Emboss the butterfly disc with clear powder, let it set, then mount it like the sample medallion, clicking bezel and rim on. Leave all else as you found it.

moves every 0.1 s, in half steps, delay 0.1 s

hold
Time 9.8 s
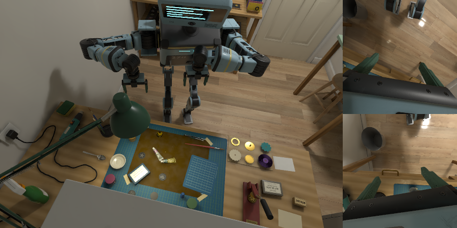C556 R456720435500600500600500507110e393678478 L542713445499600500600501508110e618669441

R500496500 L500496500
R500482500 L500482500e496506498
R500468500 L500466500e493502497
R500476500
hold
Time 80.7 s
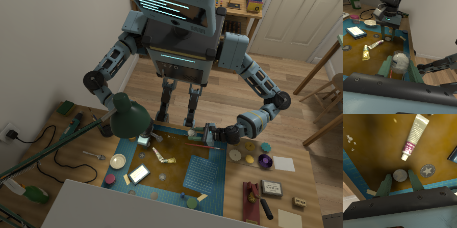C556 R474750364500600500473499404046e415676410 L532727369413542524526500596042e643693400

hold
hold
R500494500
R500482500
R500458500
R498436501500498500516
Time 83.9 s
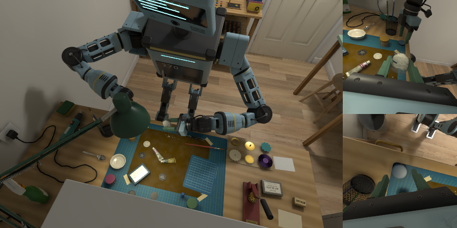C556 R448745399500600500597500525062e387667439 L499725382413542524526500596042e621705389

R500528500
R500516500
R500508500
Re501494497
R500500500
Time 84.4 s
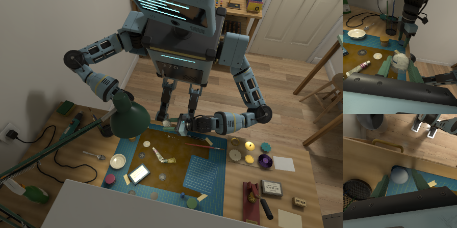C556 R448750399500600500597500525062e387668438 L499725382413542524526500596042e621705389

R502498499500500500460
R500500500500500500460
R500500500500500500460
R500500500500500500460
R500500500500500500490
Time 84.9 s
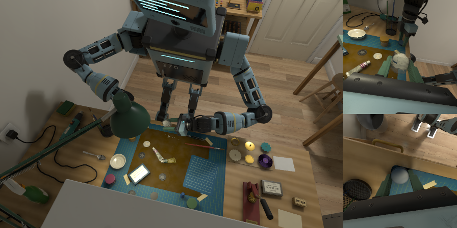C556 R448749399500600500597500525045e387668438 L499725382413542524526500596042e621705389

R500500500500500500490
R500500500500500500490
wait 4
R500486500
R500468500
R503448498499500498500
R511432495499498496500
R530428488499496491500
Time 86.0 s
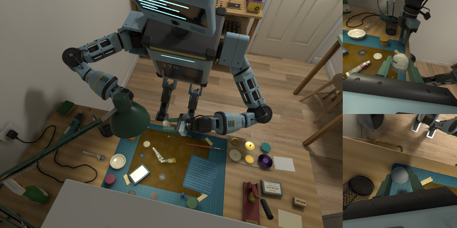C556 R449741399501600499597499525045e386663439 L499725382413542524527500596042e621705389

R552432481497494485500
R573440474494492480500
R587444469492492477500e521486462
R589446468491490475500e524484460
R591446467490490473500e525488462
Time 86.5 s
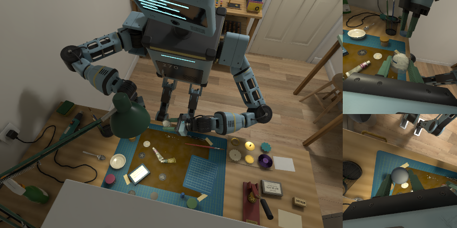C556 R467723392518598495593485532045e391658431 L499725382413542524526500596042e621705389

R591446467491490475500
R587450469491492475500
R577468471491494479500
R564488477494496487500
R551508483497498492500
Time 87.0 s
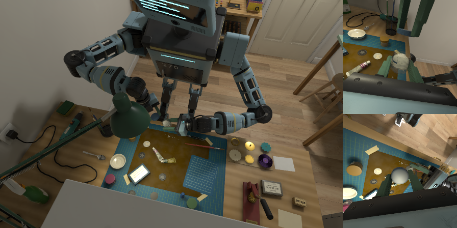C556 R490711384538592489586469541045e400659420 L499725382413542524526500596042e621705389

R542522487e527510473
R528522491
R517514496
hold
R500502500
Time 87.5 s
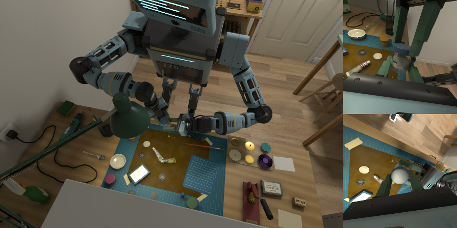C556 R499715381541591489585467542045e405661415 L499725382413542524526500596042e621705389

hold
hold
R500500500
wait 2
R502502499
hold
R504504499
R504508499
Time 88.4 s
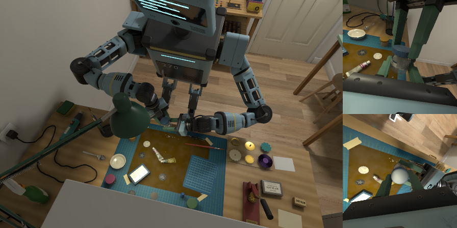C556 R499715381541591489585467542045e405661415 L499725382413542524526500596042e621705389

R504510499
R504510499
R503508498
R503504498
hold
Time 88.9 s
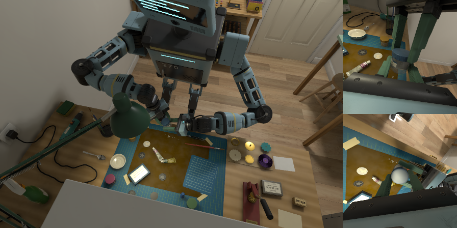C556 R500717381541591489585467542045e406662414 L499726382413543524526500596042e622705389

hold
hold
hold
R502502499508522497500
R502502499520548494500
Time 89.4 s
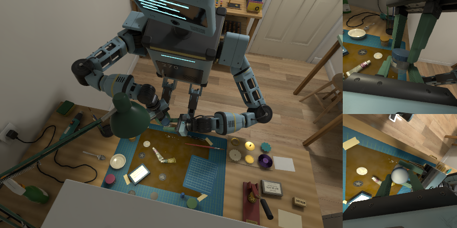C556 R500717381541591489585467540045e406663414 L499726382413542524526500596042e622705389

R502502499531572492500
R501502497538590489500e498506501
R499502498540598488500
R499502498543600489500
R502502499543602489500
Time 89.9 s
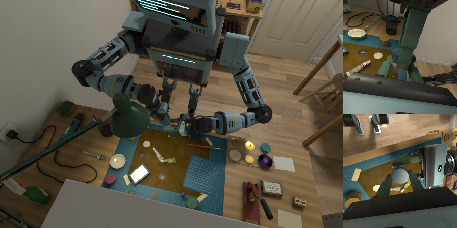C556 R500717381541591489581458459045e406665415 L499725382413542524527501596042e621705389

R502504499543600489500e503510501
R501502497543600489500
R499502498543600489500
R499504498544600490500
R499502498544598490500e502510499
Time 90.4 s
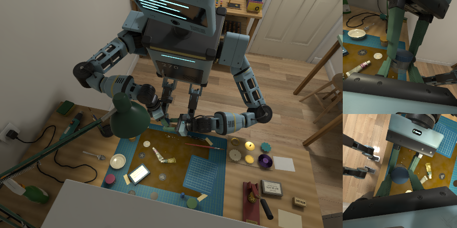C556 R500717381541590489505486401045e406669415 L499725382413542524527500596042e621705389

R500504500543600489500
R500502500543600489500 L500498500
R500502500544600490500e504510499
R502504499544600490500
R502504499544600490500 L500500500500500500500
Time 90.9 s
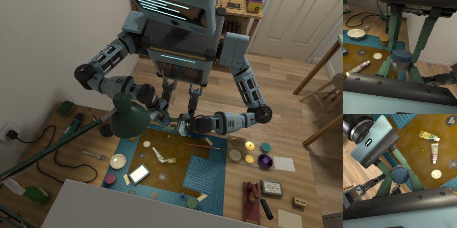C556 R500717381541590488425527440045e406672416 L499725382413542524527500596042e621705389

R500502500545600488500e501510502
R500502500545598488500
R500502500545598488500
R502502499543598489500
R502502499545598488500
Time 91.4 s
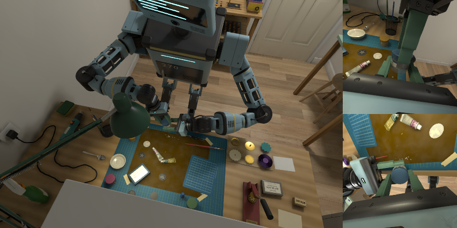C556 R500718381541591488417542538045e407676416 L499725382413542524527500596042e621705389

R502502499545598488500e504512502
R502500499543596489500
R500500500540592488500
R499498498536582489500
R498496497524554494500
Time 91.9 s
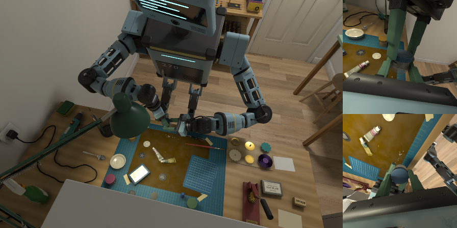C556 R501718381541591489483520596045e408680417 L499725383414542528530498595043e620705388

R494496499511528498500 L501500494
hold
R495498496504512499500
R495500496
hold
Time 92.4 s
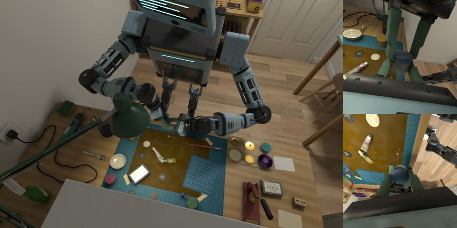C556 R501717381541590489497514599045e408680417 L498725383414542529531498595042e620705388

hold
L503504493496490501526
hold
hold
hold
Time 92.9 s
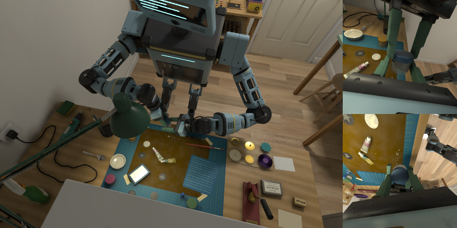C556 R500717381541591489501512599045e408681417 L498725382413542527529499596066e621705388

hold
hold
L502500499
L509494496
R498498501 L522488493
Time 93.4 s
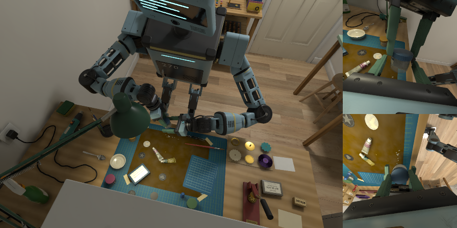C556 R500717381541591488501512599045e408681417 L499725382413542525527500596068e622705389

R492496503 L543480489499500498500
R482494505499496503500 L558474483497502495500
R468494509495482508500 L571476480490504488500
R453496516491464515500 L579480475482508476500
R442506521486444523500e473466513 L587484472472514461500
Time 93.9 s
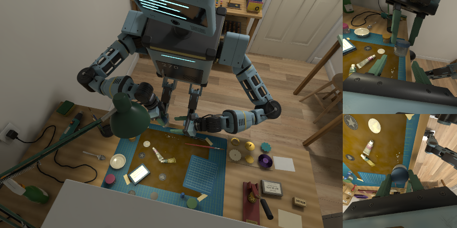C556 R494716382538592490491515599045e404678420 L514719378417550523529503596068e634694390

R438516522484426530500e479468509 L592486469466518451500e527426480
R435520521486416533500e486474507 L596488468465520446500e518432481
R435520521489412534500 L598486467467522445500e507442481
R438520522492412532500 L598486467468524444500
R442524521497416528500 L598484467473526444500
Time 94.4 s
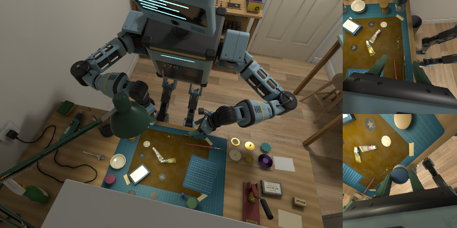C556 R477720388515599497423514563045e399670423 L540715369453587514550514586068e639677386

R455538515500436522500 L596484468476526444500
R471554510503458515500 L589482468479526447500
R484564505503478508500 L566486476485520459500
R497566502 L542490484492512474500
R501554502 L522496493496506486500
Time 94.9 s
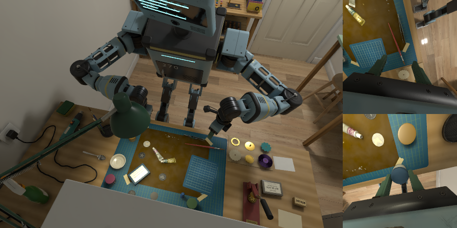C556 R468734392500600501403500523045e399675424 L562711362496600501570502571068e637671383

R500538500e502514503
R502524499e500502500
R502512499e500504500
R500506500
R498506501500500500500
